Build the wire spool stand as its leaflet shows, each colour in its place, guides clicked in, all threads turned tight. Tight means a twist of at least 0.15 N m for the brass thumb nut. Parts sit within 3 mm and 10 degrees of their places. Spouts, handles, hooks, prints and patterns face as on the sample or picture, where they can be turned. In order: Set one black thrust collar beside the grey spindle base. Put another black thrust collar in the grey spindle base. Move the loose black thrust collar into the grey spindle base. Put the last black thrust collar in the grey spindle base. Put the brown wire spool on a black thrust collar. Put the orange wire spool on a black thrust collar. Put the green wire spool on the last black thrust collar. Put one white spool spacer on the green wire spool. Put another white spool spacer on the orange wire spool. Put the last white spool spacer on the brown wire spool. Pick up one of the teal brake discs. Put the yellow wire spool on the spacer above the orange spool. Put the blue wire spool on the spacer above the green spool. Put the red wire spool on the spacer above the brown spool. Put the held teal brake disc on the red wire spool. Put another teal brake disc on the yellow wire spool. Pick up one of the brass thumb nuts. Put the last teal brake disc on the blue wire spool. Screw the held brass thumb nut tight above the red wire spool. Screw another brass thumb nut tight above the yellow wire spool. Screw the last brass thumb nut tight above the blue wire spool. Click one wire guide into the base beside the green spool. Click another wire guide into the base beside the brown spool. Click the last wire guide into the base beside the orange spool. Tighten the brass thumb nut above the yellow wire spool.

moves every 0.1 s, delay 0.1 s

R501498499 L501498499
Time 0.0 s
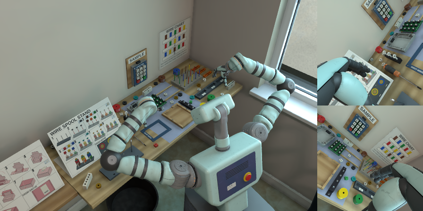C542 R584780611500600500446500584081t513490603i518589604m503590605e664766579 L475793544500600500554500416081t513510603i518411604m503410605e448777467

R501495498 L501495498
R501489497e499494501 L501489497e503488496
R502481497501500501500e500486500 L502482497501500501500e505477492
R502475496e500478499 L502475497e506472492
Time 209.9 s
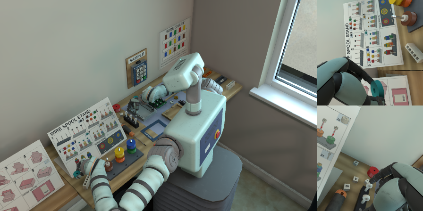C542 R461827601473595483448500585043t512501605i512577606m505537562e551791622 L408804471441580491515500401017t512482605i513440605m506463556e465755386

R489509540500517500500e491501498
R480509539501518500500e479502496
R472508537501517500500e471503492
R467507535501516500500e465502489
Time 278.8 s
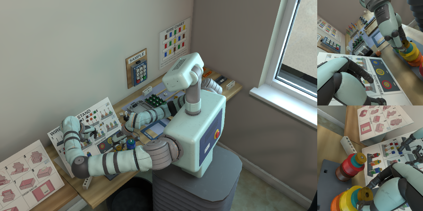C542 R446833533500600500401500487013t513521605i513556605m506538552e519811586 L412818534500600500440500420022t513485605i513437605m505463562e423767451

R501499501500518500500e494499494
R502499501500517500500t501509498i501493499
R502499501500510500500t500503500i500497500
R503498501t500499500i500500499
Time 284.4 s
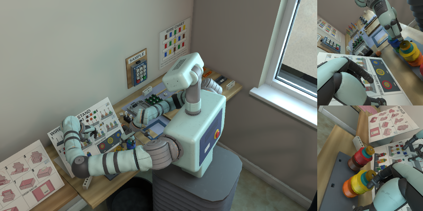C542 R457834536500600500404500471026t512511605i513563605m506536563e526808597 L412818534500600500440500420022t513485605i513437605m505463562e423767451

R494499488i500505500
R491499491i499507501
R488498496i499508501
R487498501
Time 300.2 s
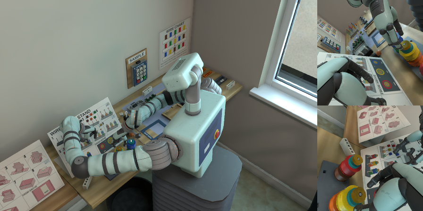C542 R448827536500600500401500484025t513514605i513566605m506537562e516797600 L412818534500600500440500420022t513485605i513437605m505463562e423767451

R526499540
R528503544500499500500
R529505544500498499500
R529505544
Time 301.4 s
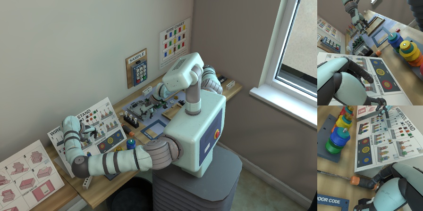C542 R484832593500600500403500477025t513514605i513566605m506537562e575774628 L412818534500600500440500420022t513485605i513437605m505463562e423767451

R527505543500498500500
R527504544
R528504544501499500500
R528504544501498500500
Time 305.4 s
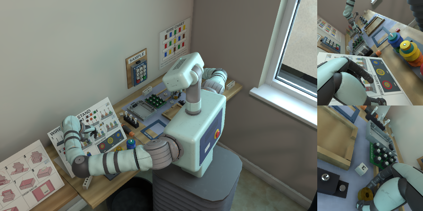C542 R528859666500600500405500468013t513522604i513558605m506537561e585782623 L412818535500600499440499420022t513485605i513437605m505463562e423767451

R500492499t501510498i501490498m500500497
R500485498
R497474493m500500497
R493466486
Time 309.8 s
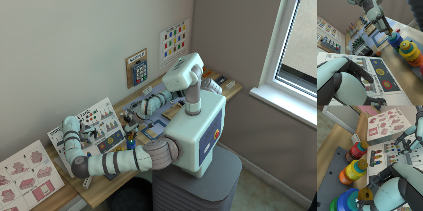C542 R461829547500600500405500468013t513523604i513558605m506538553e530797611 L412818534500600500440500420022t513485605i513437605m505463562e423767451

R501504500
R501503500
R501503500
R501503500
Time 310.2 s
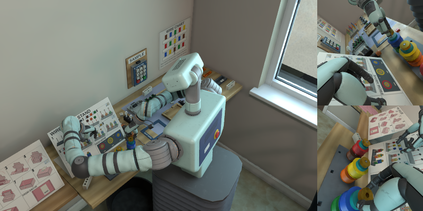C542 R461832547500600500405500468013t513523604i513558605m506538553e531798611 L412818534500600500440500420022t513485605i513437605m505463562e423767451

R501502500
hold
hold
R501499499500516500500
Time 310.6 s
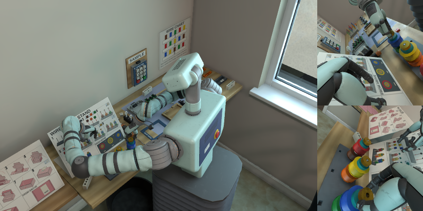C542 R461833548500600500405500468013t513522604i513558605m506538553e531799611 L412818534500600500440500420022t513485605i513437605m505463562e423767451

R501499500500532500500
R501499500500536500500
R502499499500537500500
R502499500501537500500
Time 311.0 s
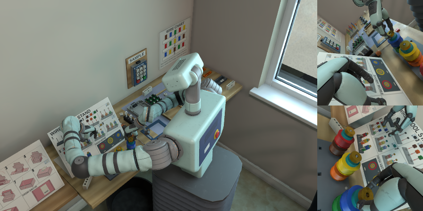C542 R461833547500600499402501518012t512523604i513558605m506538553e529808600 L412818534500600500440500420022t513485605i513437605m505463562e423767451

R502499500501534500500t501507498i501492498
R502499500501521501500t500502500i500497500
R502500500501508501500t500499500i500500499
Rt500498500i500501500
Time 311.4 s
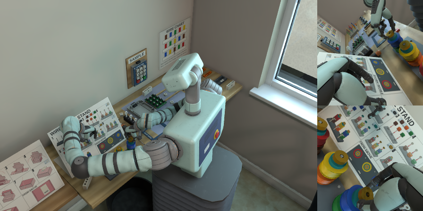C542 R461833547500600500413500549014t513523605i513560605m506538553e529816588 L412818534500600500440500420022t513485605i513437605m505463562e423767451

Rt500497500i500501500
Rt500497500i500501500
Rt500493500i500505500m500500501
R501498500t500491500i500508500m500499505
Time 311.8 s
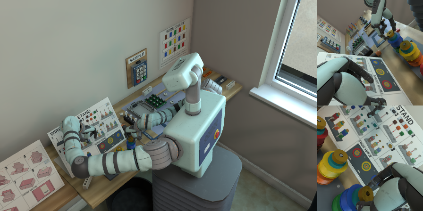C542 R461833548500600500413500549019t513519604i512562605m506538553e529816588 L412818534500600500440500420022t513485605i513437605m505463562e423767451

Ri500506500
Ri500502500m500500505
Rm500500505
hold
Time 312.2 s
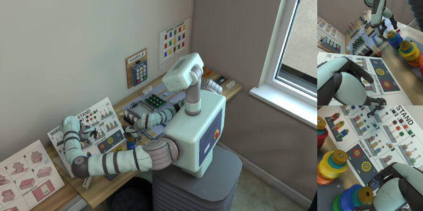C542 R461833548500600500413500549028t512512604i512568605m506537559e529816588 L412818534500600500440500420022t513485605i513437605m505463562e423767451

Rm499499503
R502499499
R504499499m500500501
R505498498
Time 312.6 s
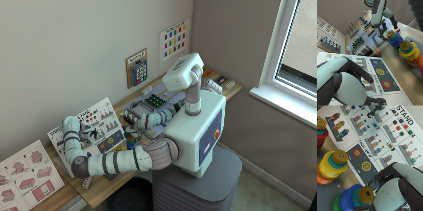C542 R462833547500600500413500549028t512512604i512567605m505536562e529816587 L412818534500600500440500420022t513485605i513437605m505463562e423767451

R506498499500499500500
R510499503500492500500
R514499506500485500500
R515499507500483499500
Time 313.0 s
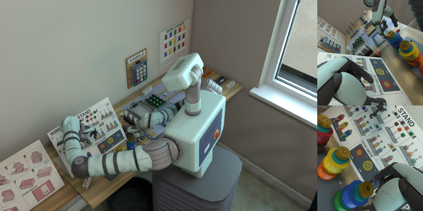C542 R465833548500600501408499539030t512512604i512571605m505537562e532814594 L411818534500600500440500420022t513485605i513437605m505463562e423767451

R515499506500482499500
R515499503500482500500i501494500
R514498500499482500500i502493500e511482526
R510498496499482500500
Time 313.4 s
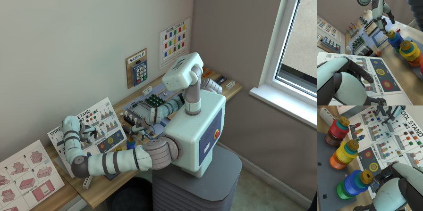C542 R471833550500600500401500512028t512511604i512568605m505537562e537807606 L412818534500600500440500420022t513485605i513437605m505463562e423767451

R505499492500482500500i501498500
R500499492500482500500
R496499493500482500500i500502500
R493499494500482499500i500504500
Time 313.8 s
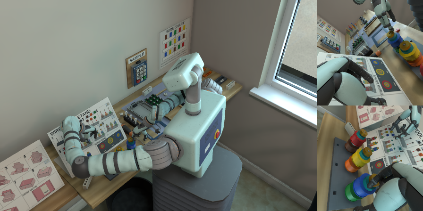C542 R472833547500600500401500484026t512511604i513563605m505537562e537802611 L412818534500600500440500420022t513485605i513437605m505463562e423767451

R490499497500482499500
R488499501500482500500i500505501
R488499504500482500500i500505501
R489499509500482500500
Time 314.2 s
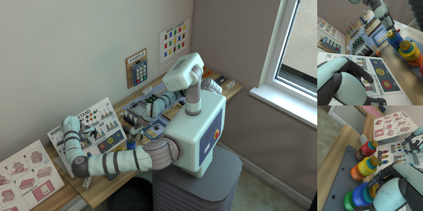C542 R467833547500600501410501457028t512512604i514568606m505537562e534796614 L412818534500600500440500420022t513485605i513437605m505463562e423767451

R491499512499482500500i499502500
R494499514500482500500
R496499515500483500500i499498499
R497499515500483500500i499495499
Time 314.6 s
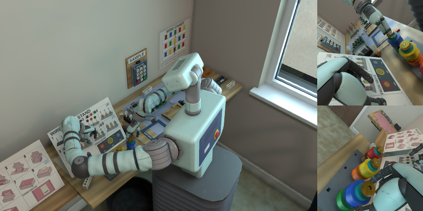C542 R463833552500600500425500434031t512512604i513574605m505537562e533788619 L412818534500600500440500420022t513485605i513437605m505463562e423767451

R498499515500482500500i499493500
R502499514500482500500i500491500
R506499512500482500500i501491500
R509499506500482500500i502493500
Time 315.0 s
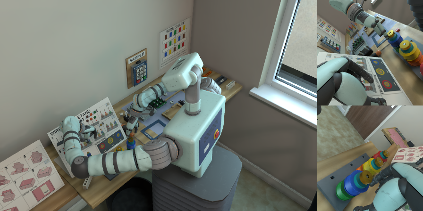C542 R463833558500600500446500416028t512511604i511567605m505537562e533783621 L412818534500600500440500420022t513485605i513437605m505463562e423767451

R510498501500482500500i502496500
R509499496500482499500
R506499492500481499500i501501500
R502499490500481500500i501502500
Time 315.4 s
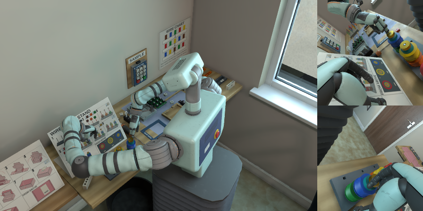C542 R467833557500600500471500404025t512511604i513562605m505537562e531783621 L412818534500600500440500420022t513485605i513437605m505463562e423767451

R499499489500482500500i500504501
R495499489501482500500i500504501
R491499490501482500500i499504500
R488499492500483500500i499504500
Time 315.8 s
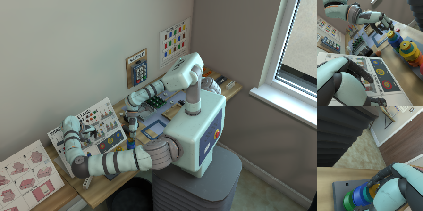C542 R464833553500600500500500400027t512512604i514566606m505537562e522783616 L412818534500600500440500420022t513485605i513437605m505463562e423767451

R486499496500484500500
R491498499501490500500
hold
Ri499497500
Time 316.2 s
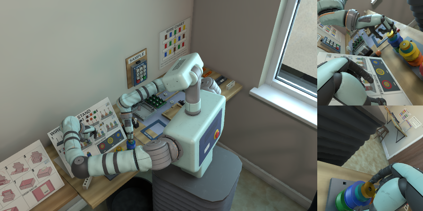C542 R460833551500600500515500401030t512512604i513571606m505537562e515782611 L411818534500600500440500420022t513485605i513437605m505463562e423767451

R501499501i499496500
Ri499495499
Ri500494499
R496499502
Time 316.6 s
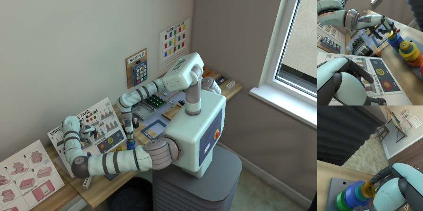C542 R460833551500600500515500401030t512511604i512571605m505537562e515782611 L412818534500600500440500420022t513485605i513437605m505463562e423767451

R492500504i500493500
R491500507
R493499510i501491500
R497499513i502491500
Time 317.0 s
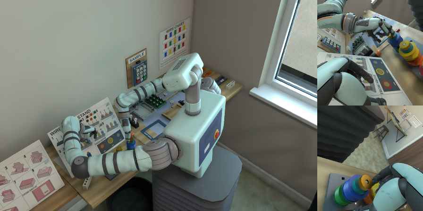C542 R456834554500600500515500401029t512511604i511570605m505537562e514782610 L411818534500600500440500420022t513485605i513437605m505463562e423767451

R501499515i502492500
R509499513i502494500
R514498509i501500500
R516499503i501503500
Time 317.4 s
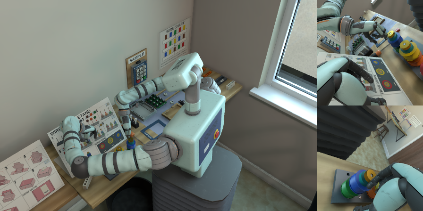C542 R459834559500600500515500401025t512511604i513561605m505537562e517781613 L412818534500600500440500420022t513485605i513437605m505463562e423767451

R515499497i500505501
R512499491i500506501
R509499487i500506501
R504499485i499507500
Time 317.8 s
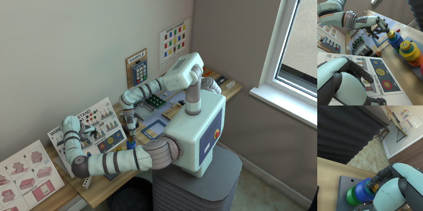C542 R464834556500600500515500401026t512512604i514564606m505537562e520782615 L412818534500600500440500420022t513485605i513437605m505463562e423767451

R498499486i499506500
R493498489
R489498494
R488499499i499500499
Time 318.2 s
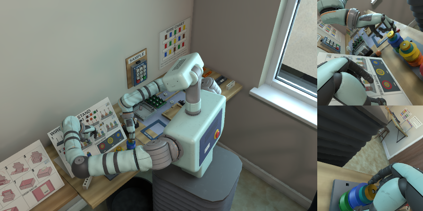C542 R461834552500600500515500401030t512512604i513571606m505537562e516782612 L412818534500600500440500420022t513485605i513437605m505463562e423767451

R489499503
R491499506i499496499
R493498509i500495500
R496498512i500493500
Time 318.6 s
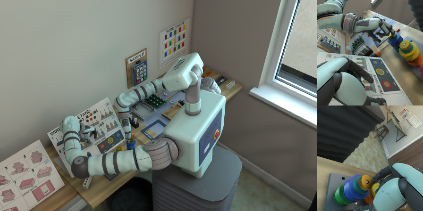C542 R456834554500600500515500401031t512511604i511573605m505537562e514782610 L412818534500600500440500420022t513485605i513437605m505463562e423767451

R500499514i501493500
R508499513i502492501
R514498510
R517499503
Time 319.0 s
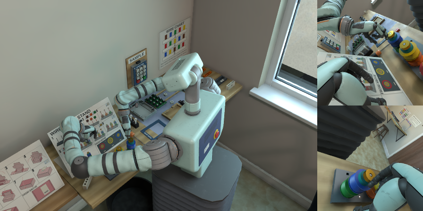C542 R458834559500600500514500401026t512511604i512564605m505537562e517781613 L411818534500600500440500420022t513485605i513437605m505463562e423767451

R516499497i501501500
R513499492i501503500
R510499488i501505500
R504499486i500506500
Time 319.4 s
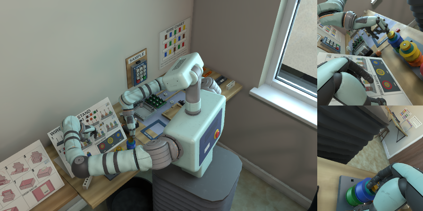C542 R464834556500600500515500401026t512511604i514563605m505537562e520782615 L412818534500600500440500420022t513485605i513437605m505463562e423767451

R498499486i499506500
R493498489i499505500
R490498493
R494499492i498501500
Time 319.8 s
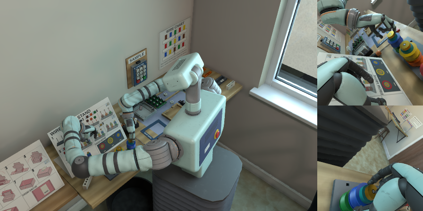C542 R461834552500600500515500401030t512512604i514571605m505537562e516783612 L412818534500600500440500420022t513485605i513437605m505463562e423767451

R499499490500499500500i498499500
R502499492499492501500i499498500
R502499497500486501500t500503500i500497500
R501498498500483500500t500505500i500495500
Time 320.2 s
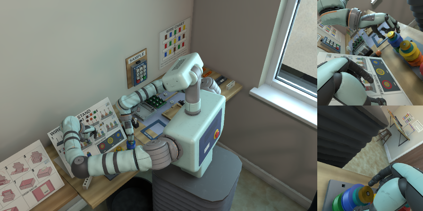C542 R461834548500600500526500403028t513512604i512569605m505537562e513783609 L412818534500600500440500420022t513485605i513437605m505463562e423767451

R500498499500482500500t500504500i500495500
R500499499500482500500t500501500i500499500
R501499499500483500500t500505499i501495499m500500499
R502498499500489500500t500501500i500498500m499500500
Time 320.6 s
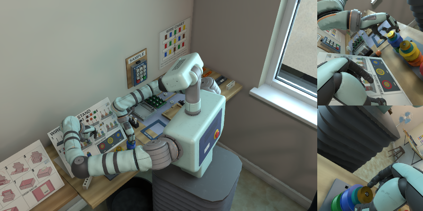C542 R461834548500600499551499414022t513516604i512564605m505537562e507781604 L412818534500600500440500420022t513485605i513437605m505463562e423767451

Rt500502500i500496500
Rt500498500i500500501
Rt500499500
R501499500
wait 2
R502499500t500502500i500495499m501500500
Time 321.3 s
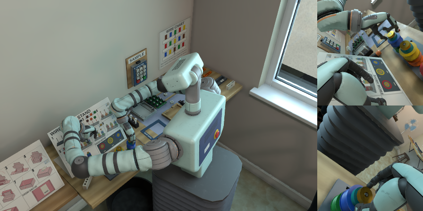C542 R461834548500600500554500416021t513516604i513563606m505537562e507781604 L412818534500600500440500420022t513485605i513437605m505463562e423767451

Rt500504500i500493499
Rt500504500
Rt500504500i500496500
Rt500501500i500499500
Rt501504499i501496499m500500499
Rt500508498i501492498m500500497
Rt500510498i501490498
R501499500500503500500t500510498i501490498m500500497
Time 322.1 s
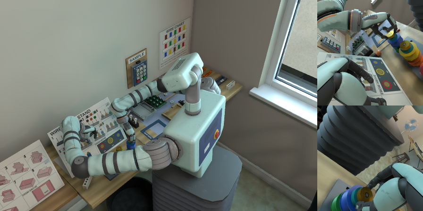C542 R461834548500600500554500416014t513520604i513557605m506537560e507781604 L412818534500600500440500420022t513485605i513437605m505463562e423767451

R501499500500519500500i501490497m500500497
R501498500501535500500
R502498500500542501500t501510498m500500497
R501499500500543501500
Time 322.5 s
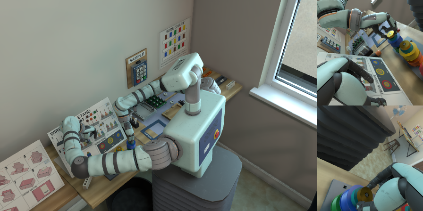C542 R461834548500600501520501402013t511520604i513556605m506537557e515783611 L412818534500600500440500420022t513485605i513437605m505463562e423767451

R501499500500543500500
R501498500499543500500t504510498m500500498
R501498500499543501500
R502499500500543501500
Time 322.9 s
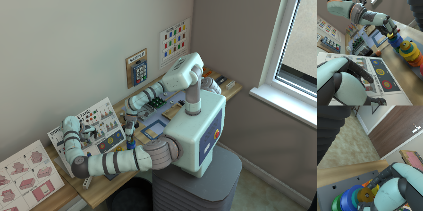C542 R461834548500600500456501410013t510521604i513556605m506537554e525784617 L412818534500600500440500420022t513485605i513437605m505463562e423767451

R502499500500543500500i501491498m500501499e513515499
R501499500500544500500
R500499501500544501500
R500499501500541501500t503507498i501492498
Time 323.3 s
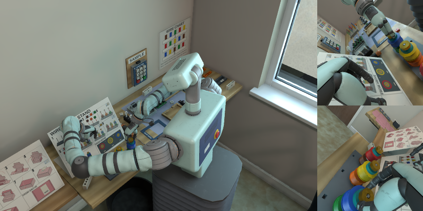C542 R461834547500600500410500456013t512521604i513556605m506538553e529792614 L412818534500600500440500420022t513485605i513437605m505463562e423767451

R501498501500524500500t501502500i500497500
R501498502501504500500t499499500i500501500
R501499501501482500500t499498500i500501500
R502500501500464500500t499498500i500502500
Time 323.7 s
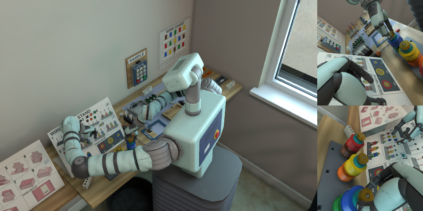C542 R461834547500600500402500478015t512520604i513558605m506538553e529794613 L412818534500600500440500420022t513485605i513437605m505463562e423767451

R502500501500456500500t499498500i500502500
R500498501500459500500t500497500i500503500e492475510
R499497500499475500500t500498500
R500497499499491500500t500498500m500499501
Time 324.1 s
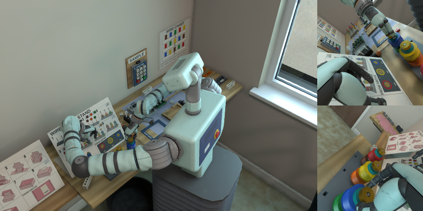C542 R461834548500600501430500428019t512518604i513561605m506538553e527784618 L412818534500600500440500420022t513485605i513437605m505463562e423767451

Rm500499504
Rt501499500m500500505
Ri500501500m500500505
R501499501m500500505
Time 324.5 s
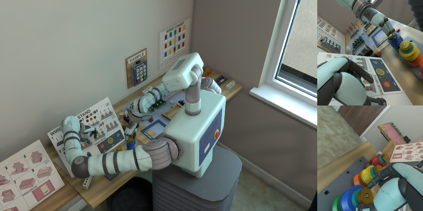C542 R461834548500600500433500426020t512516604i513562605m506537557e527784618 L412818534500600500440500420022t513485605i513437605m505463562e423767451

R500499501t500503500i499497500m499500504
Rt500505500i499495500
Ri500495500
Rt500504500i500494500m500500501
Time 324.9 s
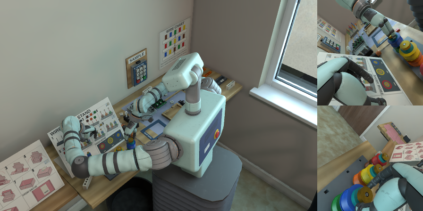C542 R461834548500600500433500426016t513519604i512559605m505537562e527784618 L412818534500600500440500420022t513485605i513437605m505463562e423767451

Rt500499500i500496500
Rt501511497i502487496m500500499
Rt502524492i504476490m500500497
Rt504533486i506468484
R502498500500501500500i506470485m500500497
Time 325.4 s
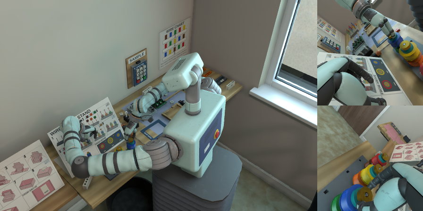C542 R460834548500600500433500426012t512521604i512555605m505537560e527784618 L412818534500600500440500420022t513485605i513437605m505463562e423767451

R503498499500507500500t505533486i506469485m500500497
R503498499500514500500
R503498499500516500500m500500497
R503498499500517500500
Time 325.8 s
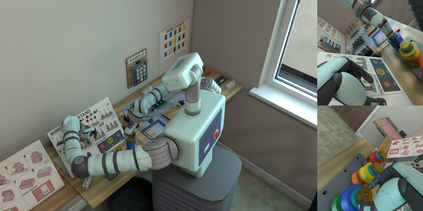C542 R461834548500600500423500436011t510523604i513556605m505537557e528786617 L412818534500600500440500420022t513485605i513437605m505463562e423767451

R502498499500518500500
R502498499500518500500t510531486m500500498
R502498499500517501500
R502498499500517501500
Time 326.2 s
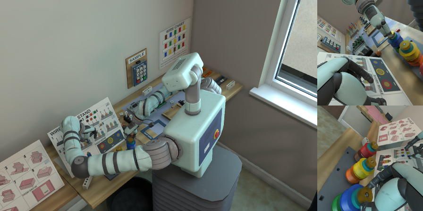C542 R461834548500600500409500458010t506523603i514555605m505537554e529791615 L412818534500600500440500420022t513485605i513437605m505463562e423767451

R501498499500518500500t513532486m500501499
R501498500500518500500
R501498500501517500500
R501498500501516500500
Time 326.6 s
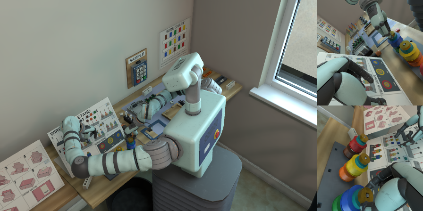C542 R461834548500600500402500482011t507523603i514555605m505538553e528796611 L412818534500600500440500420022t513485605i513437605m505463562e423767451

R502498500500511500500t514532485
hold
Rt515532485
hold
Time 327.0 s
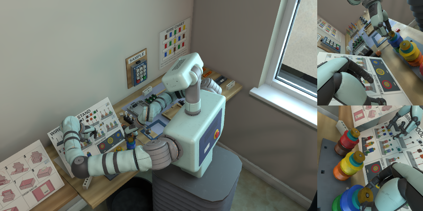C542 R461834548500600500400500495011t507523603i514555605m505538553e528797610 L412818534500600500440500420022t513485605i513437605m505463562e423767451

Rt513525491i503476490
Rt504509498i500491498
Rt498500500i501500500
Rt498499500i501501500
